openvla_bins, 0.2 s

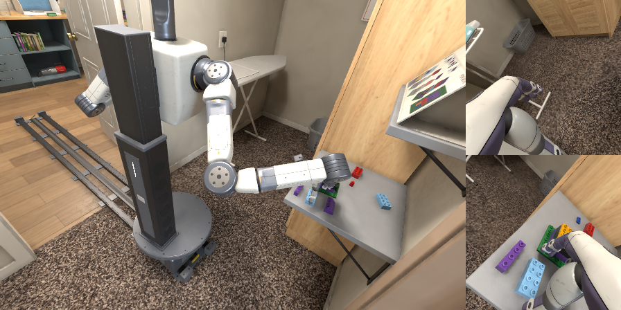R 302 133 810, -10 79 61, 47 -50 73, 85, tips 15 -3 125, 24 96 127, 6 97 125, -10 40 66, -22 39 60. L -389 -283 1335, -10 79 60, -95 12 -30, 96, tips 15 12 123, 21 -106 124, 4 -106 125, -13 -107 122, -28 -104 102. Camera 610, 10 -79 -60

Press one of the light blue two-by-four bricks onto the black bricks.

127 132 131 128 128 128 210 128 128 127 128 126 128 128 126 128 128 128 129 128 128 128 128 128 128 128 128 128 255 128 128 128 128 128 128 128 128 128 128 128 128 128 128 128
